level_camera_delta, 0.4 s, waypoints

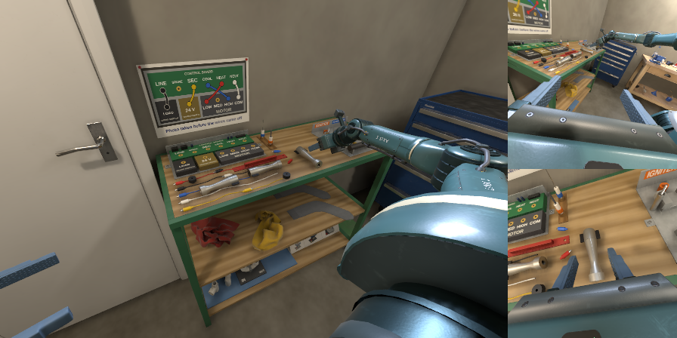R 255 409 725, -33 66 67, 90 0 43, 55. L -299 323 149, 70 15 70, 71 -4 -70, 110. Base. Head -37 36. Camera 494, 0 58 81, 100 0 0

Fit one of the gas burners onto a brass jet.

R482568529500500499490 L500500500
